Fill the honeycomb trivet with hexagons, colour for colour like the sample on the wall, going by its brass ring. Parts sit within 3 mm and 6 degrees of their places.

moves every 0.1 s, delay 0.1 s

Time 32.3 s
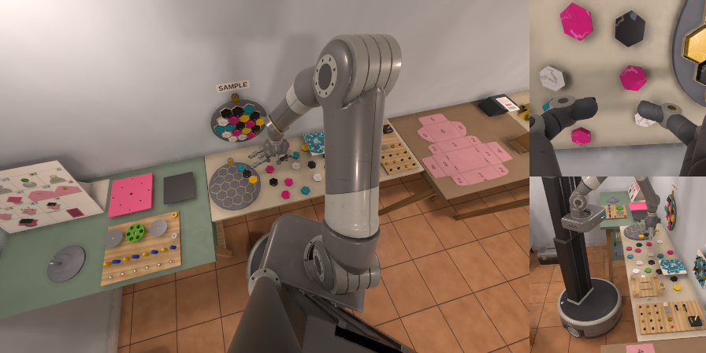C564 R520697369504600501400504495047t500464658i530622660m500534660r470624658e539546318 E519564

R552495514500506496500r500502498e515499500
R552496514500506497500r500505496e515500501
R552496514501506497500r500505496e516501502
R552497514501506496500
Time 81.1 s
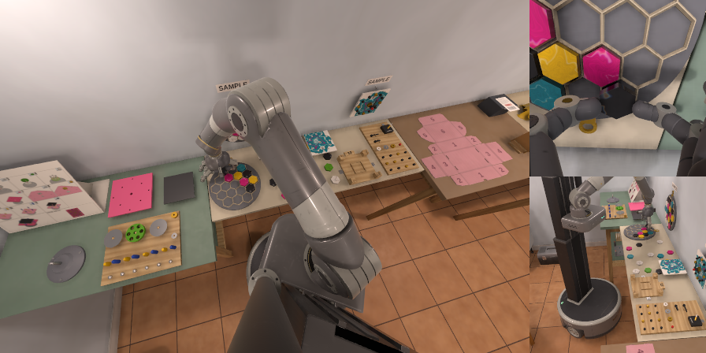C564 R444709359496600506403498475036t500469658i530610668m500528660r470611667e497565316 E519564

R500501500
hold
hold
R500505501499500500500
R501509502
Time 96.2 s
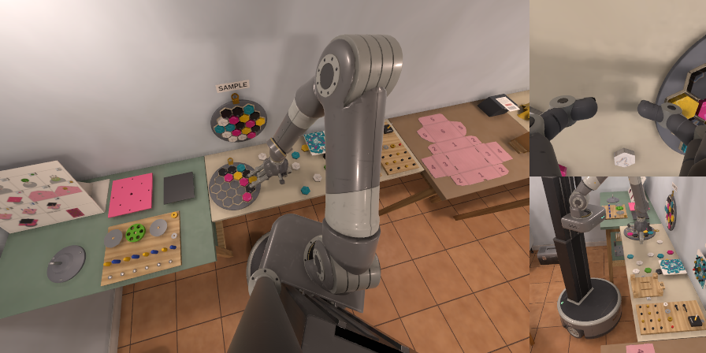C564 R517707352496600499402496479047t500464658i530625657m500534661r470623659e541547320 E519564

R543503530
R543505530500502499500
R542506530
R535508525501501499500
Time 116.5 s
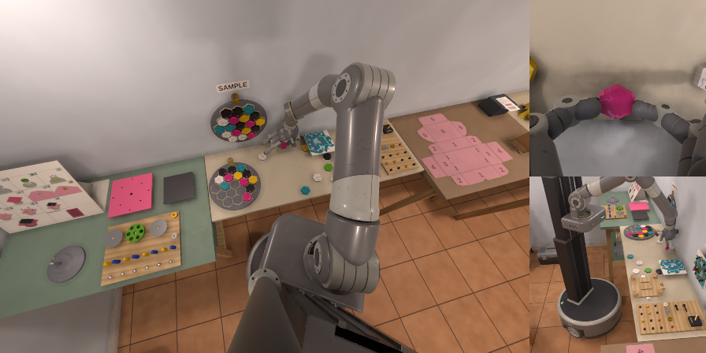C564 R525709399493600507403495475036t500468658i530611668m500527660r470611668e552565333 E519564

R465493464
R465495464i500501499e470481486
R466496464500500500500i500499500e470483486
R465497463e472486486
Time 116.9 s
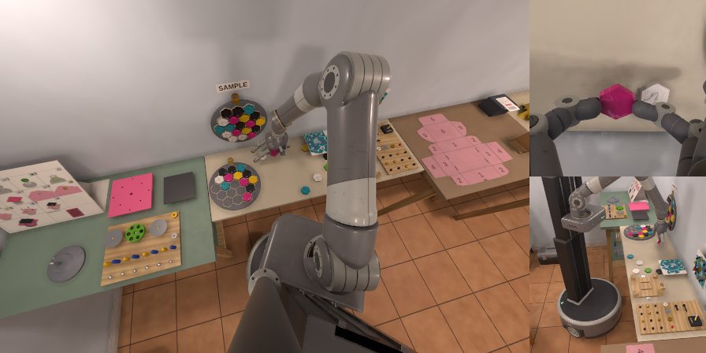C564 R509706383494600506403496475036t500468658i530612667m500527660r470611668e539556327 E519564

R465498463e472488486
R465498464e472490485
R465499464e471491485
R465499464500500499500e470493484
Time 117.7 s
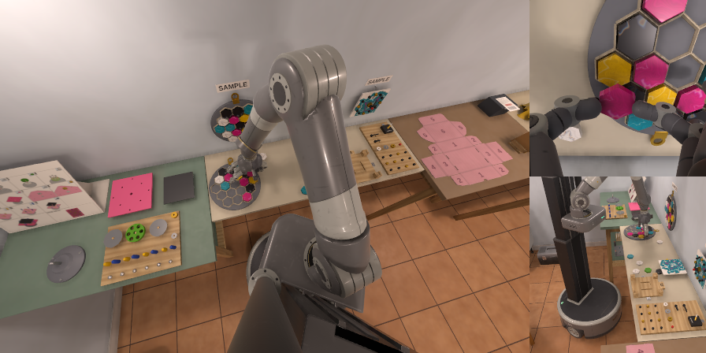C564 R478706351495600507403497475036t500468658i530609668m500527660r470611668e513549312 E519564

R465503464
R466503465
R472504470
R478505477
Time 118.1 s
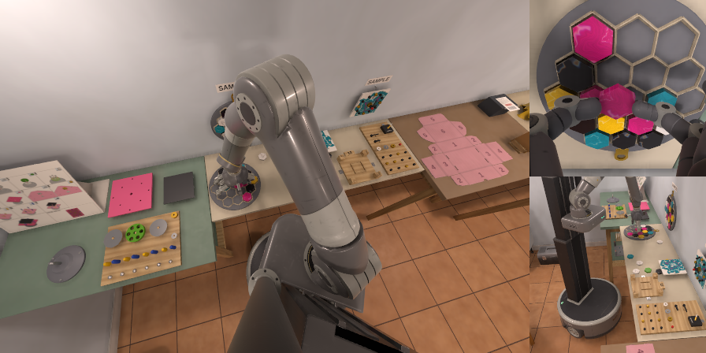C564 R463707335495600507403497475036t500469658i530609668m500527660r470611668e500549304 E519564

R486505485
R492505492500500499500
R497503496
hold
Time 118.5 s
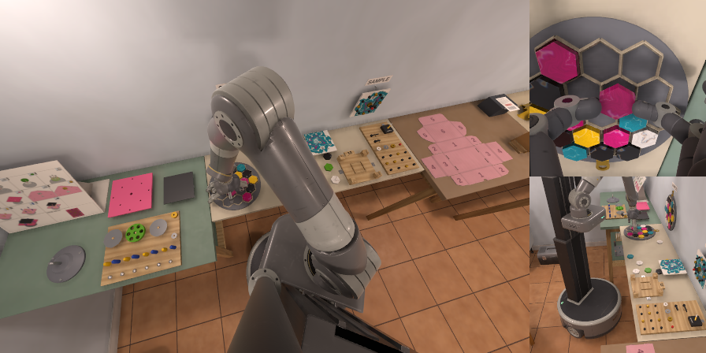C564 R458709329496600507403498475036t500469658i530609668m500527660r470611668e495551301 E519564

hold
hold
R500504501500499501500
R500508502499499501500
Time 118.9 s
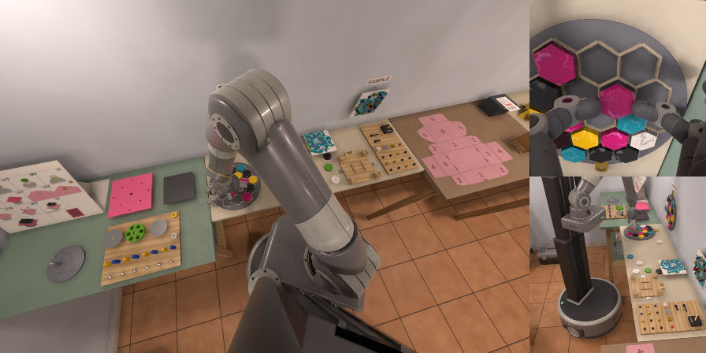C564 R458709329496600507403497475036t500469658i530609668m500527660r470611668e495551301 E519564

R500508502
R500505501
R500502499
hold
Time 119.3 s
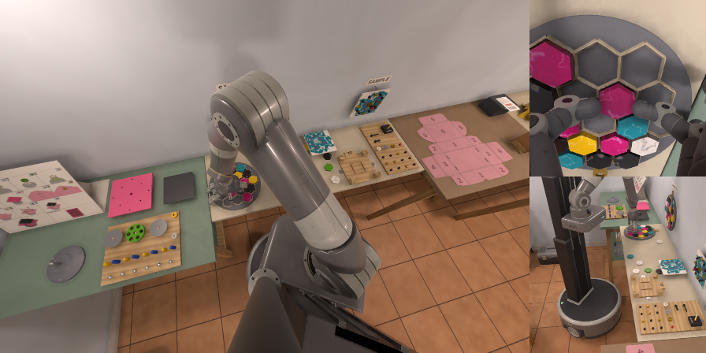C564 R458712330495600506403497475036t500469658i530609668m500527660r470611668e495553303 E519564

hold
Rt500502499i500501500
R500499499t500501500m500499500
R500496500t500499500i500499500m500501500
R502493500t500498500i500499500m500502500
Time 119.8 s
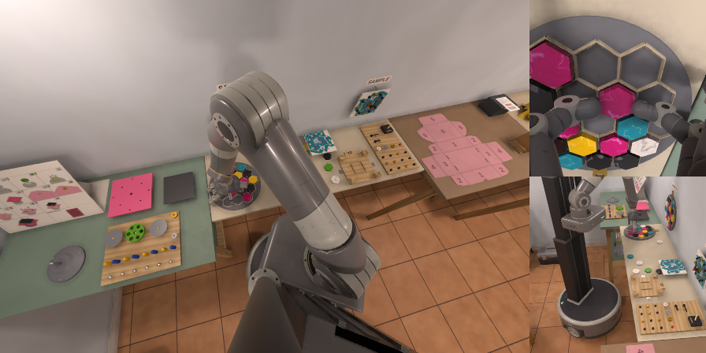C564 R458712330495600506403497475036t500469658i530611668m500527661r470611668e495553303 E519564

R508492500t500496500m500504500
R516492500500499499500t500495500i500507496m500506500r500506496
R527493502i500509494r500510493
R537494502499500500500t500498500i500510493r500511492
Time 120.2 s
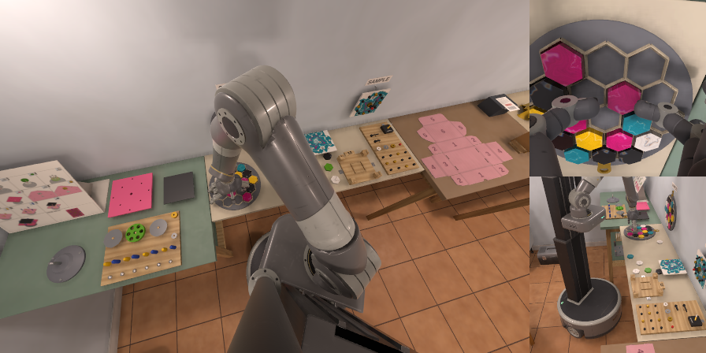C564 R463709330496600506404497474044t500465658i530613666m500532661r470614666e500549303 E519564

R543495502499499500500i500509493r500508493
R548497502
R549498502499499499500i500505496r500504496
R549499502
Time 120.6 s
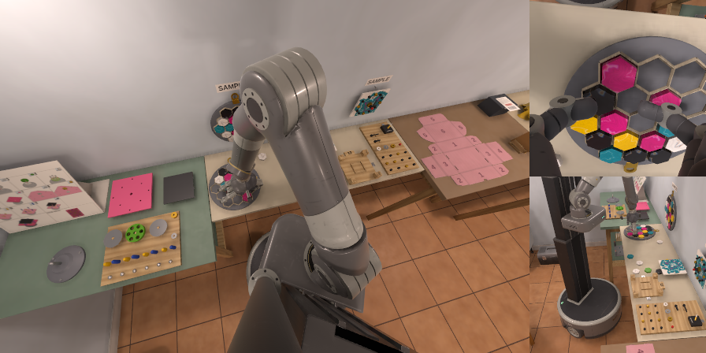C564 R482707331496600505404497473047t500464658i530623659m500534661r470620661e512544307 E519564

R550499503499500499500
R550500502499500499500
R549500502499499500500
R549500503
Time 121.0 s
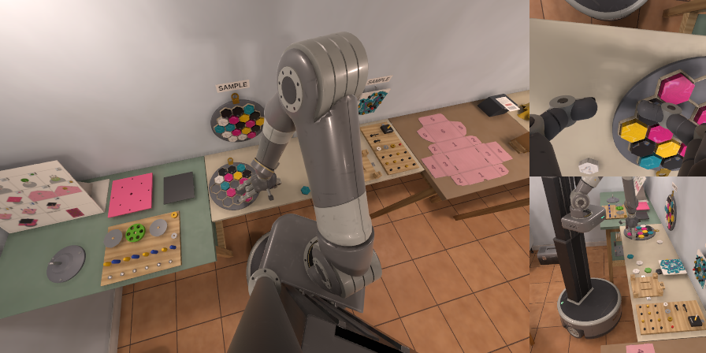C564 R504707332496600503404497472047t500464658i530625657m500534661r470620661e526542311 E519564

R550501503499499499500
R549502502
R549503502499500499500
R549504502499500499500
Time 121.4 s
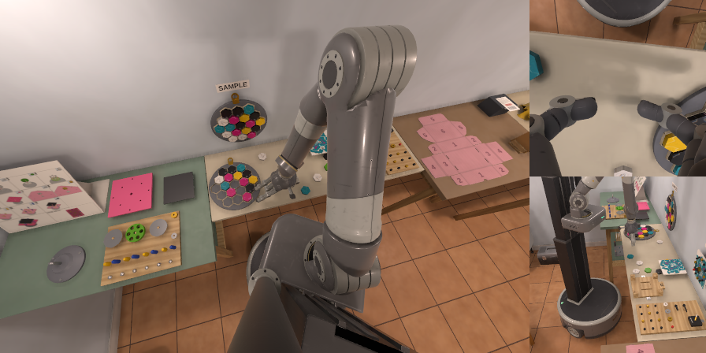C564 R526707333496600502405497470047t500464658i530625657m500534661r470620661e543542314 E519564

R549505502499499499500
R547507502
R540508502499500499500
R531508502499500499500
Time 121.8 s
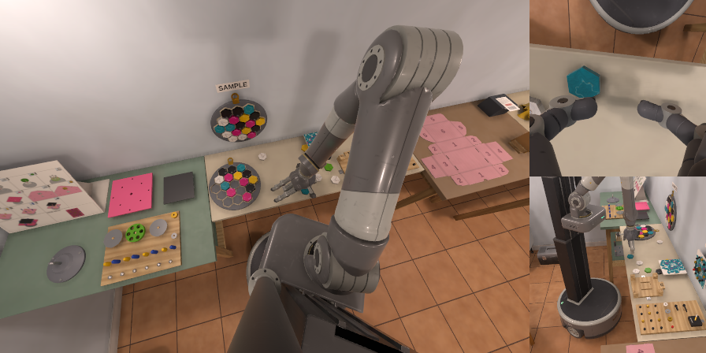C564 R547710334497600501405497469047t500464658i530625657m500534661r470620661e558544316 E519564

R519508502
R510507501
R503504500
hold
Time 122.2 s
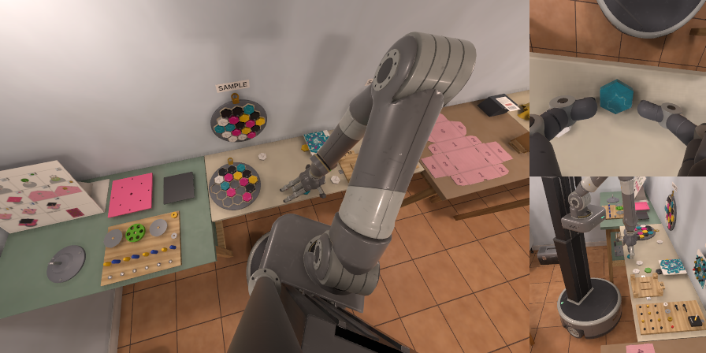C564 R555713334497600500405497469047t500464658i530625657m500534661r470620661e562547318 E519564

hold
hold
R500505500499500500500t500504500m500496500r500504496
R500509499
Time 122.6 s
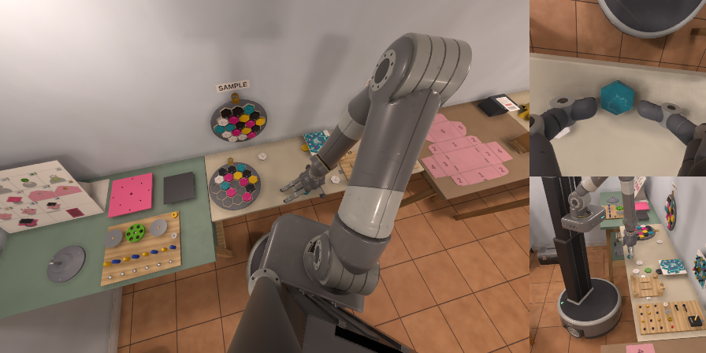C564 R555714334498600500405498469047t500464658i530625657m500534661r470620661e562548319 E519564

R500507500m500494500
Rt500506500m500494500
Rt500506500m500494500
Rm500494500
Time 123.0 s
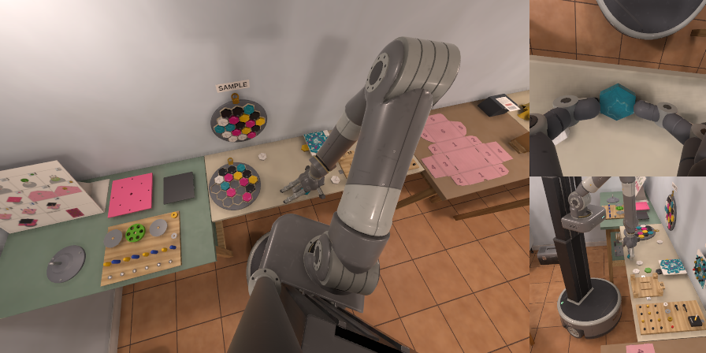C564 R555716334498600499405497469036t500468658i530625657m500528661r470620661e561549320 E519564

Rt500501499i500499501m500497498r500504496
Ri500495504m500496498r500501499
R500500500i500494505r500499500
R500499500i500493505r500499501
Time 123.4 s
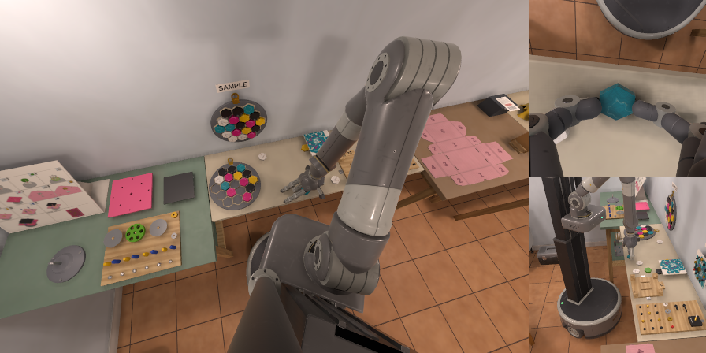C564 R555716334498600499405497469036t500468658i530621660m500527660r470617663e561549320 E519564

R500497500i500493506
R499495500i500492506r500502499
R497492500500503500500
R493489499500506500500i500499501
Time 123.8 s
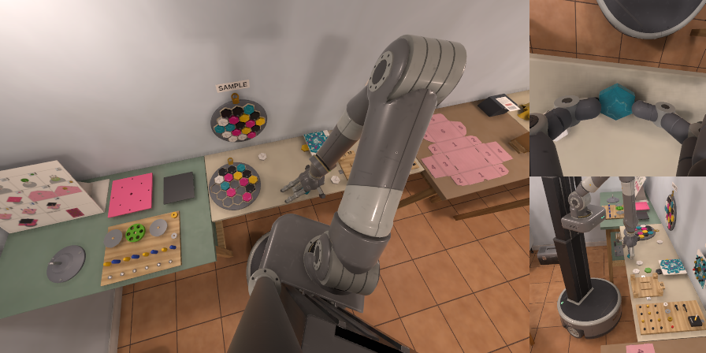C564 R554714334498600499404498471036t500468658i530612667m500527660r470617664e561547318 E519564

R482487500500509500500i500499500r500499500
R470488500500511500500r500498501
R460491500499511500500i500501499r500497502
R453492501499512500500i500499500r500495503
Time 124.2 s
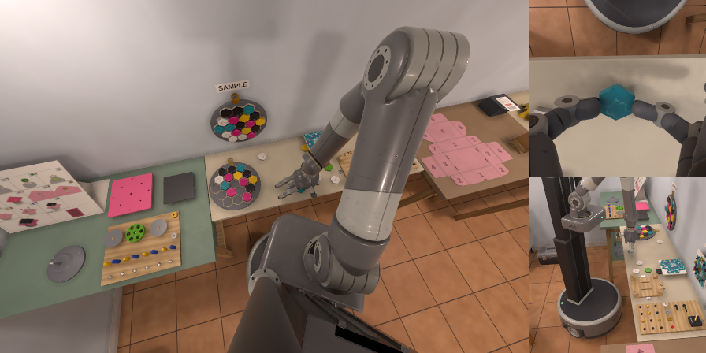C564 R542709334498600499401498486036t500468658i530611667m500527660r470615665e553543315 E519564

R451494501500512500500
R450495501500511500500e458497495
R450496500500511500500e460499494
R450497500500512501500e464500493
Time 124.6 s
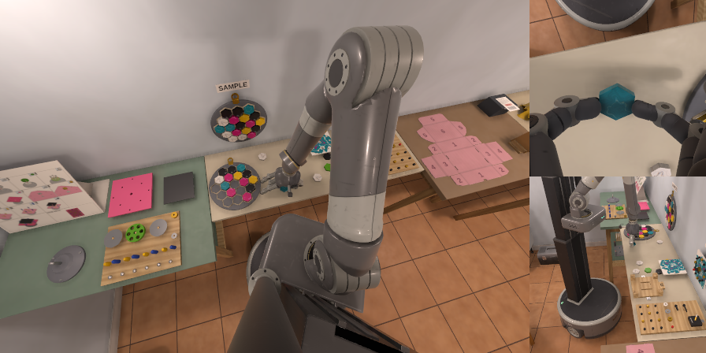C564 R520706335498600500400498505036t500468658i530610667m500527660r470610668e535542313 E519564

R450498500500512501500e466502493
R450498500500511500500e467503492
R450498501500511500500
R450498501500512501500
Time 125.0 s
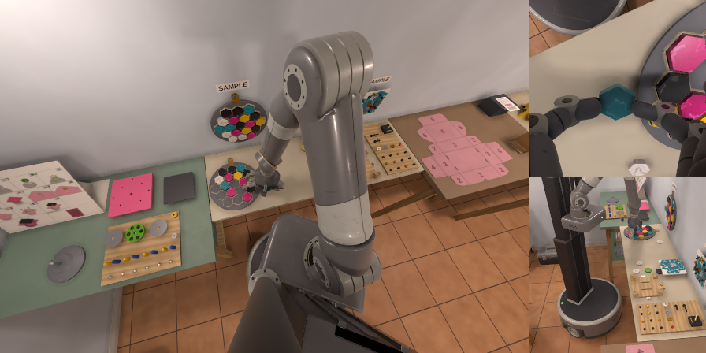C564 R497706335498600500403498523036t500468658i530610667m500527660r470610668e519543309 E519564

R450499501500512501500
R450500500500511501500
R450500500501511500500
R450500501501512500500
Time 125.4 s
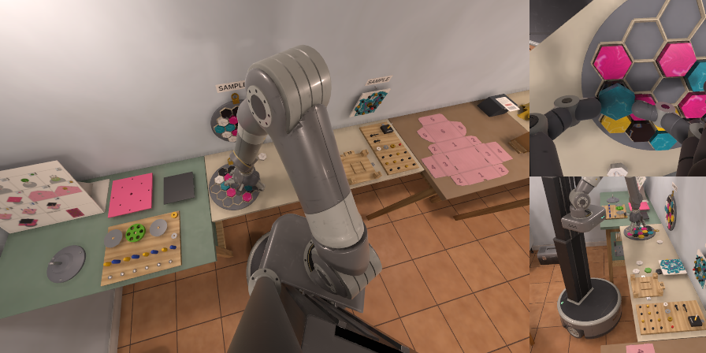C564 R475706335498600500409498540036t500468658i530610667m500527660r470610668e505547304 E519564

R450501501500512501500
R450502501500511501500
R451503501500511500500
R452503500500512500500
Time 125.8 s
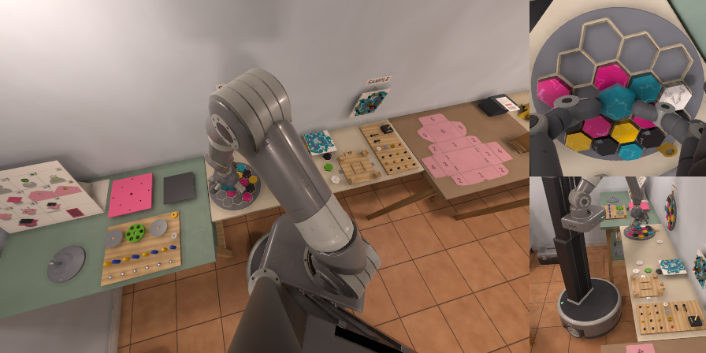C564 R453706335498600500417498556036t500468658i530610667m500527660r470610668e492553300 E519564

R459504500501512501500
R468504500501511501500
R480504500501509501500
R489504500500506501500
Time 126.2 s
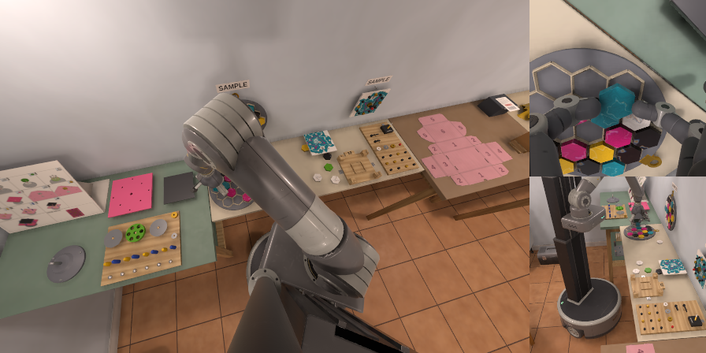C564 R438708335498600501428498570036t500468658i530610667m500527660r470610668e483559296 E519564

R496503500
R499501500
hold
hold
R501504501501501499500
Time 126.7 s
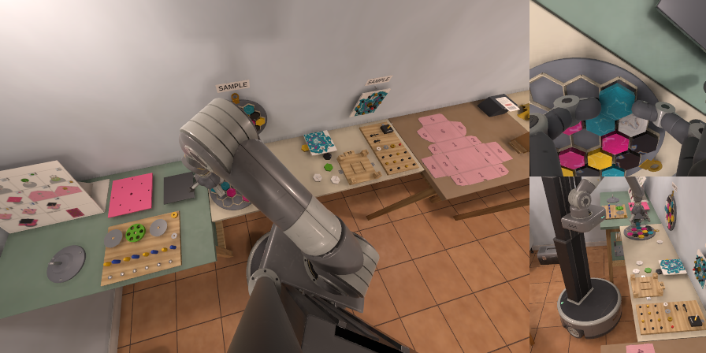C564 R437709335498600501430498571036t500468658i530610667m500527660r470610668e482560297 E519564

R500509502
R499509502
R501505502
hold
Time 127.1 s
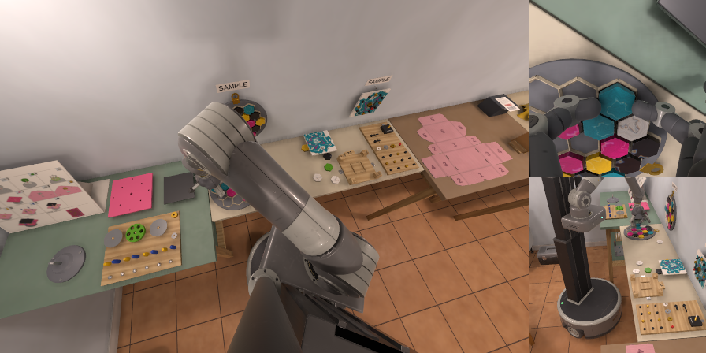C564 R437712336499600502431498572036t500468658i530610667m500527660r470610668e481563297 E519564

R500500499
hold
R500500500
Rm500498499
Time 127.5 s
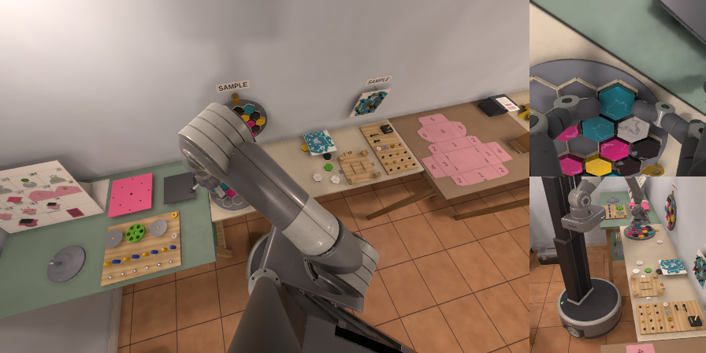C564 R437713336499600502431498572036t500468658i530610667m500527660r470610668e480563297 E519564

R501499500t500501500m500499500
R500498500t500499500m500501500
R500496500t500497500m500502500
R502493500t500496500m500504500
R509492500t500495500i500506496m500507500r500506496
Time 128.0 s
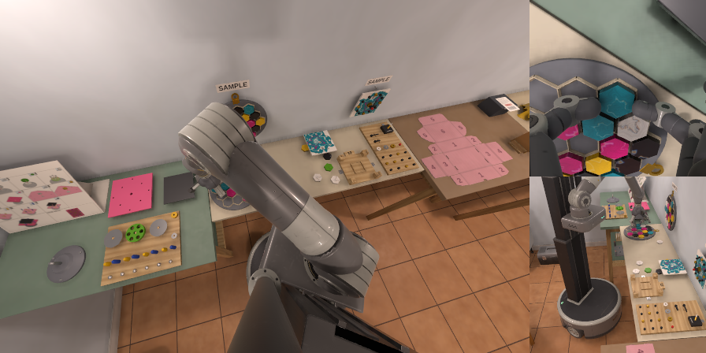C564 R437711336499600502431498572038t500467658i530610667m500528661r470610668e481561296 E519564

R518493501t500497500i500509494r500510493
R529494503500499500500i500510493r500510493
R539495503i500509493r500509493
R546496504500499500500i500506495
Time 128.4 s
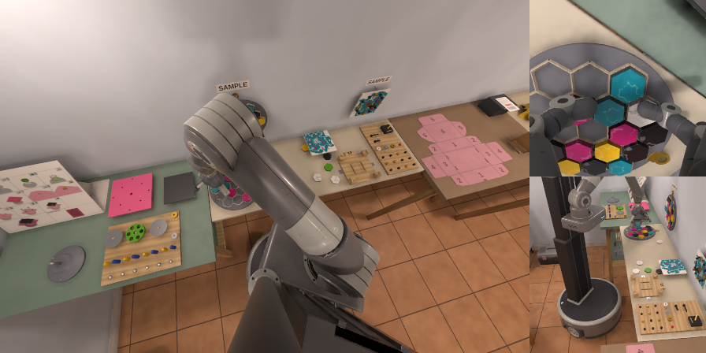C564 R447709337499600502430497571047t500464658i530619661m500534661r470620661e488556298 E519564

R550497504500499500500
R551498504500499500500i500502498r500502498
R551498504499499500500
R552498504499499499500
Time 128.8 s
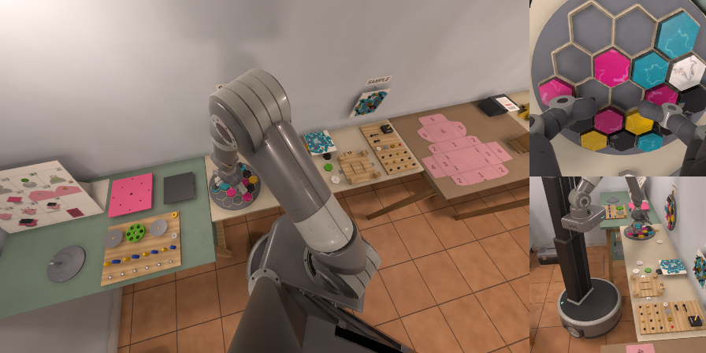C564 R468707339498600503429497570048t500464658i530624657m500534661r470624658e500549304 E519564

R552499504500498499500
R552499504
R552499504500499500500
R552500504
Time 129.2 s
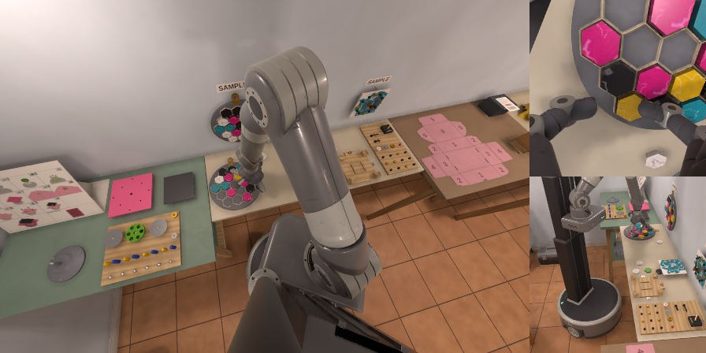C564 R492707341498600503427497569048t500464658i530624657m500535661r470624657e514545309 E519564

R552500504499499500500
R551500504
R552500504500499499500
R552501504500498499500
